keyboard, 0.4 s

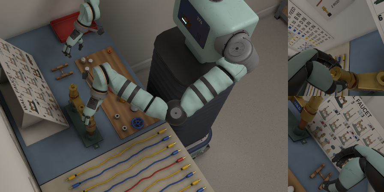R -181 1313 989, 0 100 -1, -76 -1 -65, 45, tips 12 10 104, 21 68 105, 5 68 105. L -89 1284 655, -1 100 0, 37 1 93, 25, tips 12 -20 104, 20 -57 105, 5 -57 105. Base. Camera 1458, 8 86 51, 100 -9 0

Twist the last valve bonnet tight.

R> d1 s1 L> d1 s1 e47 l1 x17 thumb 2 -15 -11 index -1 8 -4 middle -1 9 -4
